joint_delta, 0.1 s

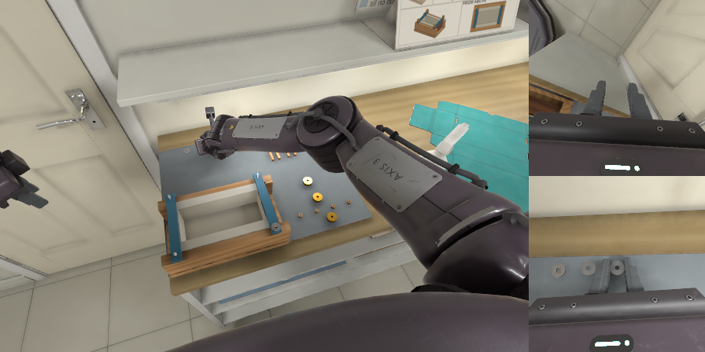R joints 78 -2 -126 41 -25 -19 -43, 748 -20 25, 72 5 -69, 7 -100 0, 20. L joints 110 63 -111 95 -77 4 63, 527 361 200, 17 0 -99, 85 51 14, 32. Torso joints 815. Base. Head -16 54. Camera 127 -18 656, 56 -16 -81, -28 -96 0

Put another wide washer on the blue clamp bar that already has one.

R499498500498497501499498 L500500500499500500500500 B500500500
